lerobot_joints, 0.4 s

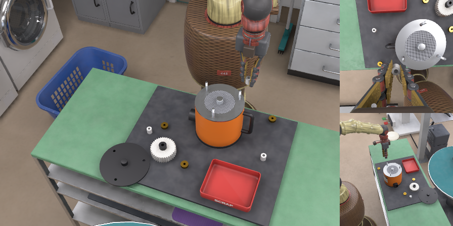R joints -9 -2 27 97 0 57 26, 529 75 1141, 1 0 -100, -29 -96 0, 16. Torso joints 266. Base. Camera 1472 -16 2124, -62 -12 -78, -10 99 -7
{"j1.pos": -8.6, "j2.pos": -1.7, "j3.pos": 26.8, "j4.pos": 97.0, "j5.pos": -0.2, "j6.pos": 57.2, "j7.pos": 25.6, "grip.pos": 12, "t1.pos": 265.6, "forward.pos": 0.0, "left.pos": 0.0, "turn_left.pos": 0.0}

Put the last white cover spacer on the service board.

{"j1.pos": -17.0, "j2.pos": 4.7, "j3.pos": 27.9, "j4.pos": 92.7, "j5.pos": 0.0, "j6.pos": 54.5, "j7.pos": 33.9, "grip.pos": 0, "t1.pos": 265.5, "forward.pos": 0.0, "left.pos": 0.0, "turn_left.pos": 0.0}
